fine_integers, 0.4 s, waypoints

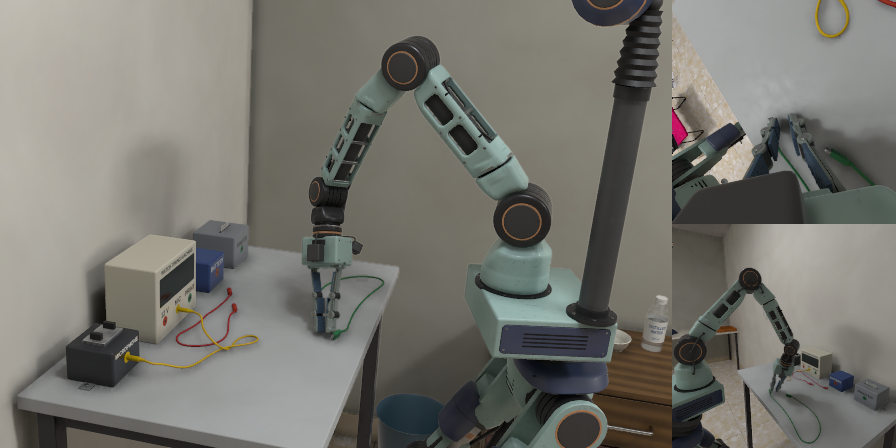R 394 -87 29, -2 42 -91, 78 -56 -28, 18. Base. Camera 451 1368 727, -4 -95 -31, -100 3 6
39408,-8673,2907,-24572,-11951,-2309,1832,0,0,0

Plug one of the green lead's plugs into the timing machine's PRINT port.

35702,-6922,2915,-24523,-12706,-2494,1833,-1,0,0
